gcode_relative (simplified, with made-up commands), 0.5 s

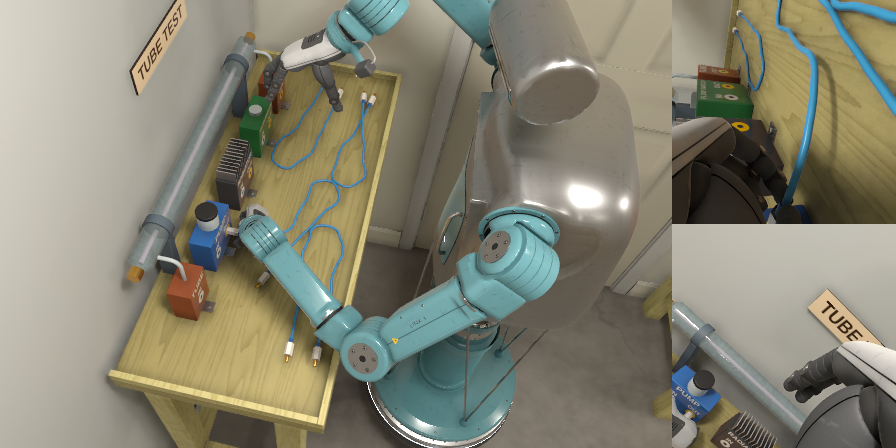R 443 32 417, 0 0 -100, 100 0 0, 96, tips 15 -12 123, 21 106 124, 4 106 125. L 576 82 32, 57 -1 -82, 1 100 0, 0, tips 19 -37 105, 20 -54 107, 6 -43 72. Base. Camera 267 761 1108, 8 -57 -81, -98 -21 5

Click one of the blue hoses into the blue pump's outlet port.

T2 G91 G1 X9.7 Y1.6 Z2.6
T2 M100 (middle) 0.0 -0.2 -6.6
M100 (base) -0.3 0.0 0.0
